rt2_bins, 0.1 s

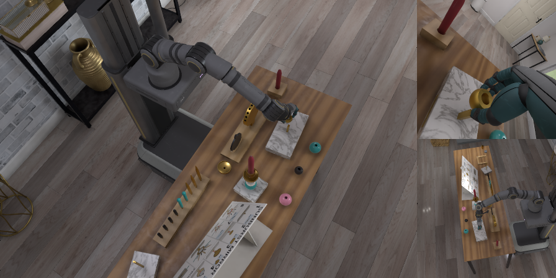R 609 97 858, 4 0 -100, 25 97 1, 32, tips 13 21 105, 20 66 106, 3 64 107. Base. Camera 851 -629 2103, -33 34 -88, 83 55 -10

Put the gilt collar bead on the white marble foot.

0 129 127 127 128 127 128 202 128 128 128 128 128 128 128 128 128 128 128 128
